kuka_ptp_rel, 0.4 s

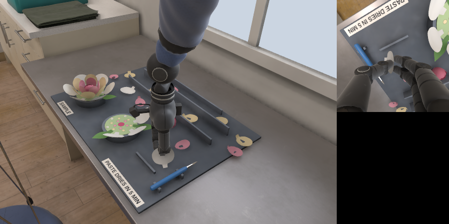R joints 52 89 -100 119 -45 -22 71, 363 -588 71, 2 1 -100, 77 63 2, 0, tips 0 -10 176, 15 10 177, -15 10 178. Torso joints 922. Base. Camera -132 -900 634, 69 41 -60, 53 -85 3

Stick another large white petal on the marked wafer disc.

PTP_REL {A1 0.85, A2 1.65, A3 1.68, A4 1.97, A5 -2.70, A6 0.53, A7 1.03}
GRIP(0.1)
SET_thumb({thumb_x 0.0, thumb_y 1.1, thumb_z -0.6})
SET_index({index_x 0.0, index_y -1.0, index_z 0.2})
